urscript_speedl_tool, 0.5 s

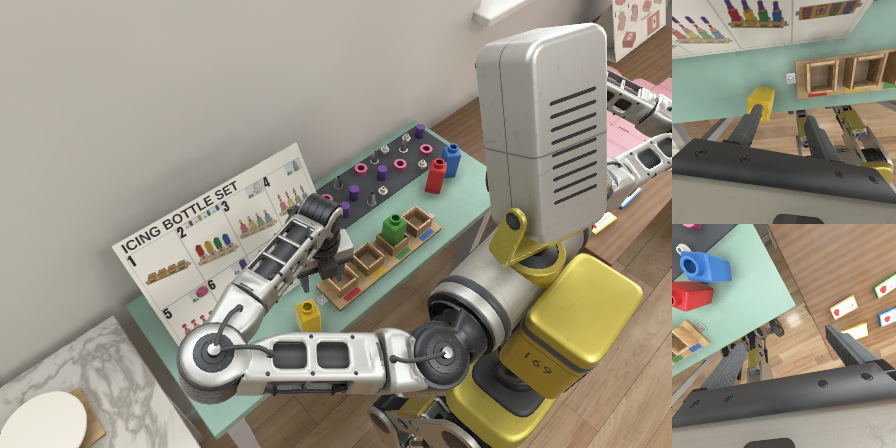R 472 769 855, 0 100 0, 91 0 42, 110. L -26 803 480, -1 100 1, 93 0 37, 60. Base. Camera 947, 0 79 61, 100 0 0

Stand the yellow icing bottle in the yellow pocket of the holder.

speedl(in_tool([0.000, 0.000, 0.000, 0.00, 0.00, 0.00]), a=5) # right
rq_move(0) # right
speedl(in_tool([-0.039, -0.073, 0.032, -0.01, -0.01, 0.08]), a=5) # left
rq_move(117) # left
set_base([0.000, 0.000, 0.000])
